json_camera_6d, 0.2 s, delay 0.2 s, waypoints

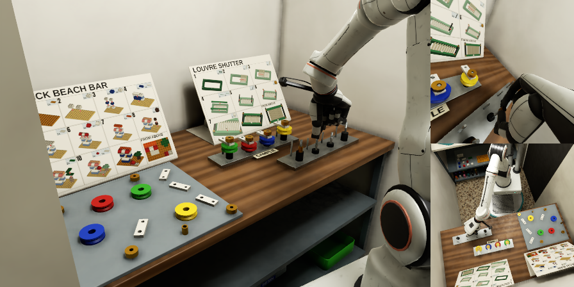R 342 -25 1102, 3 89 45, 53 -40 75, 0, tips 24 51 154, 26 81 157, 9 63 89, -14 60 80, -31 59 73. Base. Camera 1330, -1 -91 -41
{"arm": {"position": [0.342, -0.025, 1.102], "rotation": [-0.849, -0.215, 0.483, 0.528, -0.396, 0.751], "gripper": 0.000, "thumb": [0.024, 0.051, 0.154], "index": [0.026, 0.081, 0.157], "middle": [0.009, 0.063, 0.089], "ring": [-0.014, 0.060, 0.080], "little": [-0.031, 0.059, 0.073]}, "base": [0.000, 0.000, 0.000]}

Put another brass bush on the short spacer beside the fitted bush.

{"arm": {"position": [0.342, -0.018, 1.105], "rotation": [-0.849, -0.215, 0.483, 0.528, -0.396, 0.751], "gripper": 0.000, "thumb": [0.025, 0.055, 0.151], "index": [0.026, 0.075, 0.154], "middle": [0.009, 0.064, 0.089], "ring": [-0.015, 0.060, 0.079], "little": [-0.030, 0.059, 0.073]}, "base": [0.000, 0.000, 0.000]}
